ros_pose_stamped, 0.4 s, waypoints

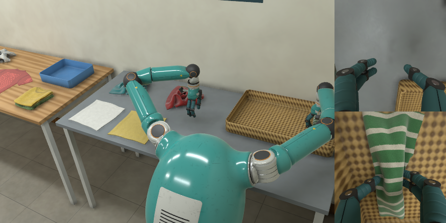R 666 -349 30, 1 1 -100, 0 100 1, 44, tips 0 -30 145, 12 31 146, -12 31 146. L 434 230 139, 0 -1 -100, 100 1 0, 59, tips 0 39 146, 12 -38 147, -12 -37 147. Base. Camera -869 -465 1153, 69 46 -56, 50 -86 -10
right_pose: {position: {x: 0.6656, y: -0.3493, z: 0.0299}, orientation: {x: 0.001, y: 1.000, z: 0.005, w: 0.006}}
right_gripper: {position: 0.0436}
right_thumb: {thumb_x: 0.0000, thumb_y: -0.0300, thumb_z: 0.1451}
right_index: {index_x: 0.0115, index_y: 0.0309, index_z: 0.1463}
right_middle: {middle_x: -0.0115, middle_y: 0.0305, middle_z: 0.1462}
left_pose: {position: {x: 0.4338, y: 0.2297, z: 0.1389}, orientation: {x: 0.703, y: 0.711, z: -0.002, w: 0.004}}
left_gripper: {position: 0.0593}
left_thumb: {thumb_x: 0.0000, thumb_y: 0.0387, thumb_z: 0.1457}
left_index: {index_x: 0.0115, index_y: -0.0380, index_z: 0.1467}
left_middle: {middle_x: -0.0115, middle_y: -0.0374, middle_z: 0.1467}
base: {forward: 0.0000, left: 0.0000, turn_left: 0.000}

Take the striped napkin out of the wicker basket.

right_pose: {position: {x: 0.6655, y: -0.3488, z: 0.0297}, orientation: {x: 0.001, y: 1.000, z: 0.005, w: 0.006}}
right_gripper: {position: 0.0308}
right_thumb: {thumb_x: 0.0000, thumb_y: -0.0239, thumb_z: 0.1448}
right_index: {index_x: 0.0115, index_y: 0.0253, index_z: 0.1460}
right_middle: {middle_x: -0.0115, middle_y: 0.0242, middle_z: 0.1458}
left_pose: {position: {x: 0.4336, y: 0.2296, z: 0.1390}, orientation: {x: 0.703, y: 0.711, z: -0.002, w: 0.004}}
left_gripper: {position: 0.0595}
left_thumb: {thumb_x: 0.0000, thumb_y: 0.0390, thumb_z: 0.1457}
left_index: {index_x: 0.0115, index_y: -0.0383, index_z: 0.1467}
left_middle: {middle_x: -0.0115, middle_y: -0.0369, middle_z: 0.1468}
base: {forward: -0.0001, left: -0.0001, turn_left: 0.000}
